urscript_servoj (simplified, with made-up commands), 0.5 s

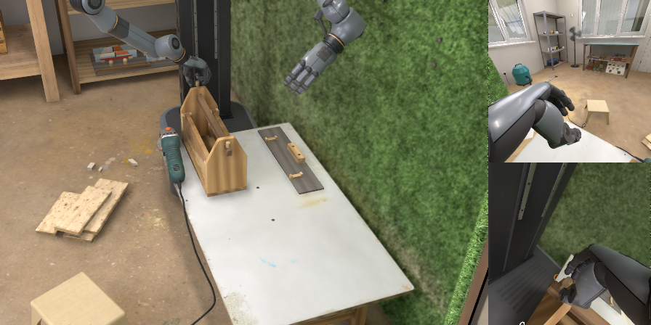R joints 47 61 -129 123 -26 -12 47, 132 -76 555, -5 5 -100, -19 98 5, 29, tips 17 24 124, 26 69 125, 6 69 125, -13 40 66. L joints 72 28 -34 35 98 -72 -18, 741 102 865, -29 -48 -83, -80 60 -6, 36, tips 17 -20 124, 26 -73 125, 6 -73 125, -15 -74 121. Torso joints 517. Base. Camera 2218 -427 1711, -78 20 -59, 24 97 1
right: servoj([0.8242, 1.0595, -2.2458, 2.1463, -0.4494, -0.2009, 0.8250])
right: rq_move(178)
right: set_thumb([0.017, 0.024, 0.124])
right: set_index([0.026, 0.069, 0.125])
right: set_middle([0.006, 0.069, 0.125])
right: set_ring([-0.013, 0.040, 0.066])
left: servoj([1.2607, 0.4915, -0.5860, 0.6135, 1.7126, -1.2573, -0.3161])
left: rq_move(159)
left: set_thumb([0.017, -0.020, 0.124])
left: set_index([0.026, -0.073, 0.125])
left: set_middle([0.006, -0.073, 0.125])
left: set_ring([-0.015, -0.074, 0.121])
set_torso([0.517])
set_base([0.000, 0.000, 0.0000])

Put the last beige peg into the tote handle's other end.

right: servoj([0.8923, 1.1215, -2.3160, 2.2477, -0.4558, -0.2536, 0.8050])
right: rq_move(177)
right: set_index([0.026, 0.070, 0.125])
right: set_middle([0.006, 0.070, 0.125])
left: servoj([1.2586, 0.4931, -0.5865, 0.6193, 1.7121, -1.2564, -0.3130])
left: rq_move(157)
left: set_index([0.026, -0.072, 0.125])
left: set_middle([0.006, -0.073, 0.124])
set_base([0.000, 0.000, -0.0001])
